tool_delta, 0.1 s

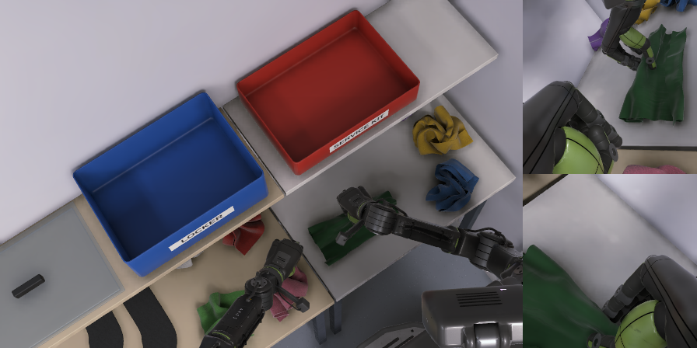R 53 1902 636, -1 100 1, -54 -1 84, 16, tips 17 19 124, 18 45 124, 2 54 128, -12 55 121, -28 49 110. L -88 1843 501, 11 97 23, -44 26 -86, 0, tips 21 -44 80, 18 -48 124, 6 -43 74, -10 -40 66, -22 -39 60. Base. Camera 1932, -9 92 37, 100 10 0

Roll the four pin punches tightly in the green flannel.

R499499505501500500486t499514498i502497499m503490496r500501500l500501500 L499500501t500500500i500500500m500500500r500500500l501500500 B500500500
